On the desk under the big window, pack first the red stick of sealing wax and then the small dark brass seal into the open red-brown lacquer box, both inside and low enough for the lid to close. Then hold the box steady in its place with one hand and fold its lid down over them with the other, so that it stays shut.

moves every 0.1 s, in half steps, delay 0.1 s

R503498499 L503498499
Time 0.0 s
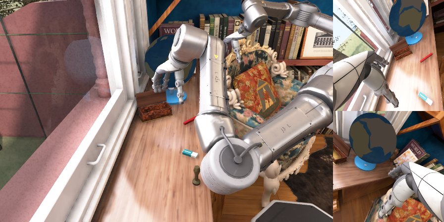C530 R574587531500600500442500581104t509490633i525612635m507613635r489613631e667542551 L500585434500600500558500419103t509510633i525388635m506387635r489387631e529583340

Li499500500m500502500
Li497500500m499521498r499511501
Li494500500m499547484r499545493
Li493500500m500558458r500563468
Lm501542454r501554444
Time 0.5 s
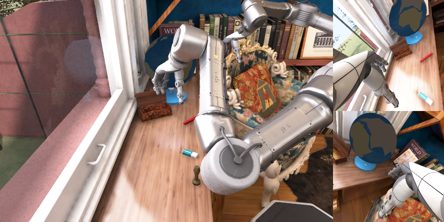C530 R574587531500600500442500581104t509490633i525612635m507613635r489613631e667542551 L500585433500600500558500419088t509510633i520388635m505424626r487418629e529583340

Li497500500m501518467r502525450
hold
Lm500501493
Lt500498501i500503501m500500495r500499497
L506502507t501494501i500507501
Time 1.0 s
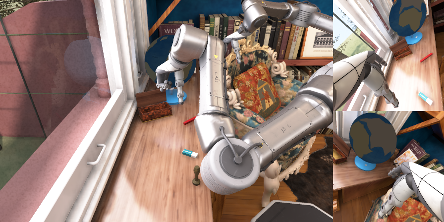C530 R574587531500600500442500581104t509490633i525612635m507613635r489613631e667542551 L500585434500600500558500419073t509510633i516388634m506453582r489457572e529583340

L509510515503500499500t501491501i500510501
L511520524504500495500t502490500i500510500
L514530534506498492500t501493500i500510500
L516534544506498492500i500510500
L518538549508498492500t501498499i500511500
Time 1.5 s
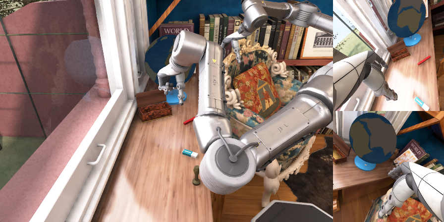C530 R574587531500600500442500581104t509490633i525612635m507613635r489613631e667542551 L503592442505600503559499419052t511498634i516405636m506453580r489456571e527585343

L518542549508500491500t501494500i500511500
L518542549508500491500t502491500i500510500
L518542551508498491500t502490500i500504500
L519542552508498491500t502490500i500503500
L520542550510498491500t502491500
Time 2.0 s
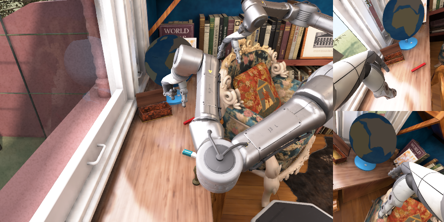C530 R574587531500600500442500581104t509490633i525612635m507613635r489613631e667542551 L507603454514599509560499420037t512488634i516417636m506453580r489456571e526591349

L518542549510498491500t500494499i501511498m500500499r500500499
L518542549508498491500t500503500i500501500m500499500r500501500
L518542551508498491500t500502500
L519542552508498491500t500498501m500500501r500500501
L519542552508498491500t501488499i501510499m500500499r500500499
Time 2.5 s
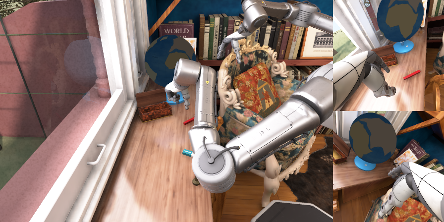C530 R574587531500600500442500581104t509490633i525612635m507613635r489613631e667542551 L511615469523596517561500421032t513484634i517419636m506453580r489457571e526603359

L518544549508498491500t500498500i499499500m501500500r501500500
L517544548508498491500t500496499i500501499e519552538
L517548542508500492500t499504500i499494500m500500501r500500501
L517552537507500494500t500502500
L511552526
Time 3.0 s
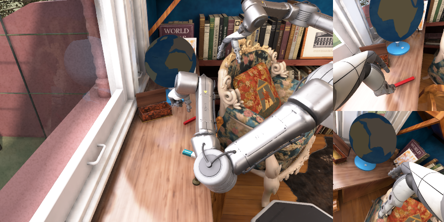C530 R574587531500600500442500581104t509490633i525612635m507613635r489613631e667542551 L516628482531592524562500421026t514479634i516420635m507453580r489457571e530615369

L506550511503498499500
L504542502
L504530500
L502516501
hold
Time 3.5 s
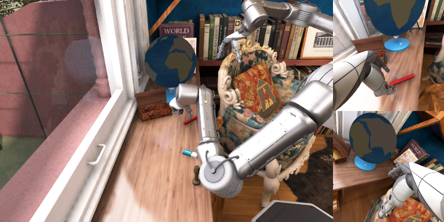C530 R574587531500600500442500581104t509490633i525612635m507613635r489613631e667542551 L517639485532591525562500422028t514480634i516419635m507453580r489457572e535623370

hold
hold
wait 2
L505496498
hold
hold
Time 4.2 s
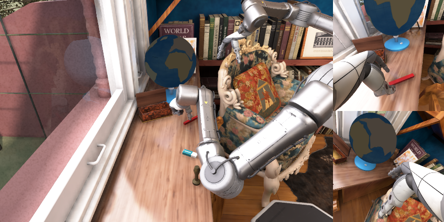C530 R574587531500600500442500581104t509490633i525612635m507613635r489613631e667542551 L517639485531591525563500422028t514480634i516418635m507453580r489457572e535623370

hold
L502508501t501496500i500503500
L502518501t501495500i500504500
L503522499i500504500
L503522499t501497500i500504500
L502524501t501497500i500504500
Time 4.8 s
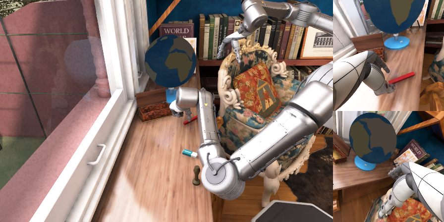C530 R574587531500600500442500581104t509490633i525612635m507613635r489613631e667542551 L517643485531592525563500422022t514476634i516422635m507453580r489457572e536624370

L502524501i500504500
L502520501t501497500i500504500
L502514501t500493499i500508499m500500499r500500499
L503508499t500501500i499500500m500500499
Lt500499500i500502500m500499500
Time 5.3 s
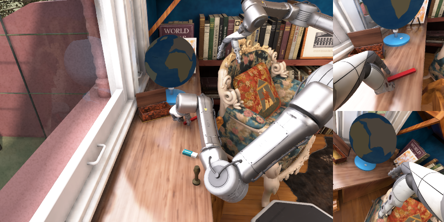C530 R574587531500600500442500581104t509490633i525612635m507613635r489613631e667542551 L516649485532591525562500422012t515470633i517430635m507453580r489457571e539627369

L503500499t500502501i500498501m500500501
Li500499500r500500501
Li500501500
Lt500498501i500505500
Lt501497500
Lt501496500i500505500
Lt501495500i500506500
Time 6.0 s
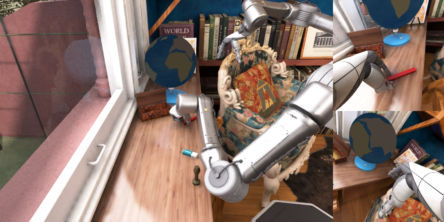C530 R575587531500600500442500581104t509490633i525612635m507613635r489613631e667542551 L516649485531591525563500422010t515469634i517431636m507453580r489457572e539627369

Li501506500
Lt501495500i501506500
Lt501494500i501506500
Lt501494500i500506500
Lt500496499i500504499
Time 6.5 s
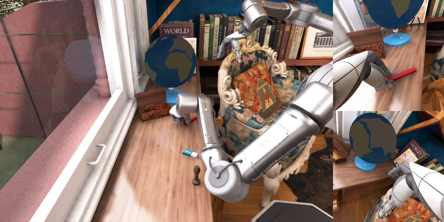C530 R575587531500600500442500581104t509490633i525612635m507613635r489613631e667542551 L516649485532591525563500422003t516465635i518439636m507453580r489457572e539627369

Lt501490497i501509496m500500498r500500498
Lt502484494i503514493m500500496r500500497
L503498499t502482494i503515493r500500497
L503478499t502481494i503516494m500500497r500500497
L502452501t501485496i502515495m500500497r500500497
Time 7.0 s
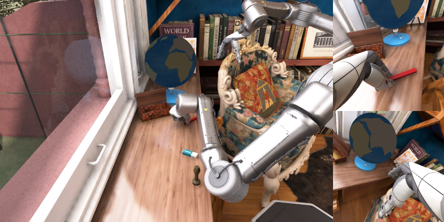C530 R574587531500600500442500581104t509490633i525612635m507613635r489613631e667542551 L516649485532591525563500422000t516463634i518441636m507453577r489457569e539627369

L502430501t501490498i501511497m500500497r500500497
L502418501500502500500t501492498i501510497m500500497r500500497
L494416504499504502500t500491498m500500497r500499497
L479422513500504506500t501489497i502511496m500500497r500499497
L456446527499508513500t501491498i502509497m500500497
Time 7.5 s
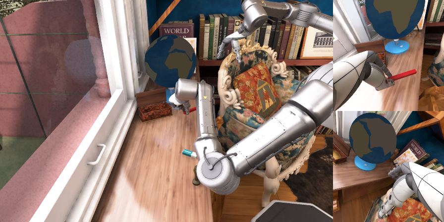C530 R575587531500600500442500581104t509490633i525612635m507613635r489613631e667542551 L515631485531592525562500421001t516464635i518440636m507453573r489456564e531619372

L433470539497514516500t500491497i501509497m500499498r500499498
L420486545498516521500t501490497i501510497m500499498
L418496546497514523500t501488496i501512496r500498499
L418502546496514524500t501487496i502514495r500499499
L420504546498516525500t501485495i503515494m500500499r500499499
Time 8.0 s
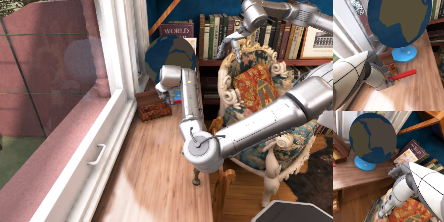C530 R574587531500600500442500581104t509490633i525612635m507613635r489613631e667542551 L494624496518597518550507414001t516463635i517440636m507452569r489454561e522607387

L426504542499514523500t501484495i503517493
L432502537500512520500t501482494i503518493
L452502527500508515500t502482494
L471502518500506511500t501482494i503517493
L488500508t501482494
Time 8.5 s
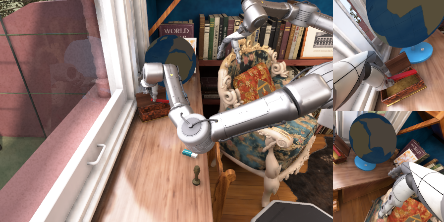C530 R574587531500600500442500581104t509490633i525612635m507613635r489613631e667542551 L476625506504599515538513408001t516463635i517441636m507452568r489454560e519602398

Lt501483494
L502498501501500503500t500487496i502513495
Lt500491498i501509497
Lt500491498
Lt500491498m500500501r500500501
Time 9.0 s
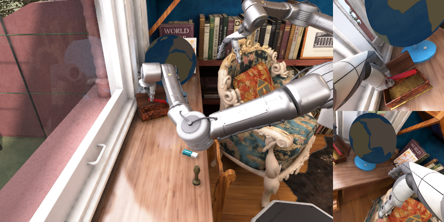C530 R574587531500600500442500581104t509490633i525612635m507613635r489613631e667542551 L475626507502599516537514408001t516464635i517441636m507452568r489454560e519602399

Lt500491497
L505508498t500491497
L505528498500498500500t500491497
L503540497t500491498
L503540497t500491498
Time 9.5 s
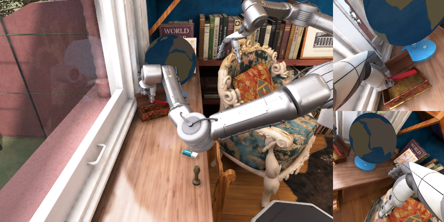C530 R575587531500600500442500581104t509490633i525612635m507613635r489613631e667542551 L475628506502599516537514408001t516464635i517440636m507452569r489454561e520603398

L503534499499500502500t500491498
L504526500t500490497
L504522500t500491497
L503520499t500491497
L503514499t500495499i501505499
